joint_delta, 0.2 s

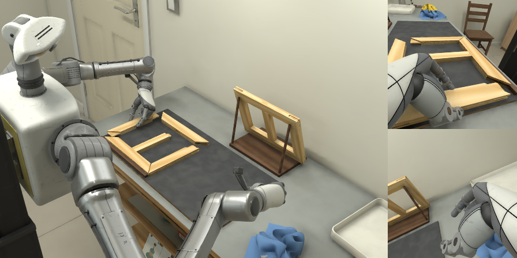R joints -21 64 8 131 44 -35 90, 521 -420 180, 44 69 -57, 84 -54 0, 32, tips 13 17 134, 16 84 136, 7 47 80, -11 43 71. L joints 46 49 -43 70 116 -102 -50, 538 314 31, -63 -1 -78, -1 100 0, 21, tips 14 -24 134, 16 -74 135, 7 -48 68, -11 -46 61. Torso joints 664. Base. Camera -292 -1088 1089, 53 64 -56, 77 -63 0

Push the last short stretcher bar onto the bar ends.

Rt499500500i500500500m499501499r500500500 L494500500508497506500485t497474492i505525492m500500500r500501500 B500500500
